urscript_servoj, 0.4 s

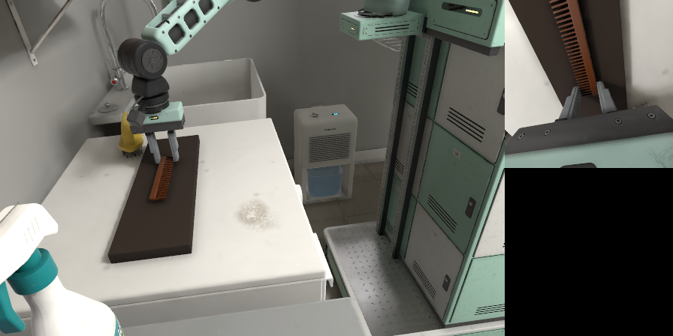R joints -18 79 29 43 -32 63 -49, 837 197 40, 0 0 -100, 100 -2 0, 31. Torso joints 779. Camera 675 907 417, -4 -85 -52, -99 10 -8
servoj([-0.3072, 1.3804, 0.5015, 0.7542, -0.5582, 1.1018, -0.8614])
rq_move(183)
set_torso([0.779])

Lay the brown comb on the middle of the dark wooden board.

servoj([-0.3104, 1.3933, 0.5028, 0.7412, -0.5606, 1.1020, -0.8804])
rq_move(206)
